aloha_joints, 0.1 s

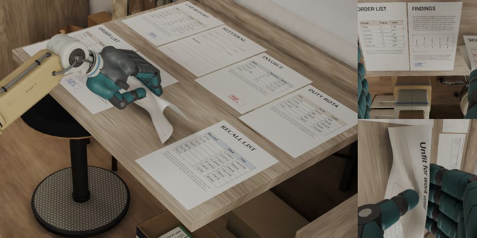R joints -3 20 115 15 -59 8, 555 -335 879, 77 0 -64, 64 0 77, 2, tips 0 -11 177, 43 17 182, 14 17 182, -14 17 182, -43 17 182. L joints 79 -8 45 12 -116 120, 639 -49 1088, 0 0 -100, 0 -100 0, 156, tips 0 97 180, 43 -93 183, 14 -93 183, -14 -93 183, -43 -93 183. Torso joints 561. Camera -188 -1362 1728, 52 61 -60, 79 -62 5
[1.375, -0.138, 0.777, 0.206, -2.023, 2.103, 1.00, 0.000, 0.097, 0.180, 0.043, -0.093, 0.183, 0.014, -0.093, 0.183, -0.014, -0.093, 0.183, -0.043, -0.093, 0.183, -0.058, 0.357, 2.003, 0.257, -1.036, 0.146, 0.01, 0.000, -0.011, 0.177, 0.043, 0.017, 0.182, 0.014, 0.017, 0.182, -0.014, 0.017, 0.182, -0.043, 0.017, 0.182, 0.561]

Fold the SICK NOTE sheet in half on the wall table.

[1.377, -0.137, 0.773, 0.207, -2.022, 2.102, 1.00, 0.000, 0.097, 0.180, 0.043, -0.093, 0.183, 0.014, -0.093, 0.183, -0.014, -0.093, 0.183, -0.043, -0.093, 0.183, -0.103, 0.318, 1.961, 0.243, -0.969, 0.103, 0.01, 0.000, -0.011, 0.177, 0.043, 0.017, 0.182, 0.014, 0.017, 0.182, -0.014, 0.017, 0.182, -0.043, 0.016, 0.183, 0.561]
